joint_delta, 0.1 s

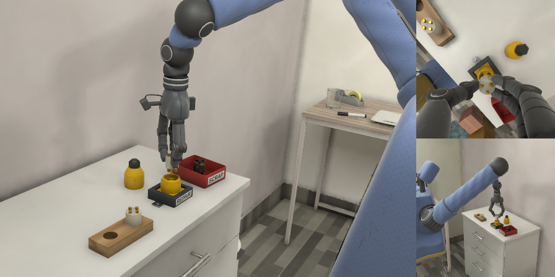R joints 133 18 -120 114 -61 31 -149, 659 -6 115, 1 -1 -100, 88 -48 1, 22, tips 0 -23 175, 15 21 178, -15 22 177. Torso joints 460. Base. Camera -102 736 553, 62 -71 -34, -74 -67 7

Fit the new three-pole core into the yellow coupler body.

R493492499503498485522485t500526488i500478492m500480493 B500500500
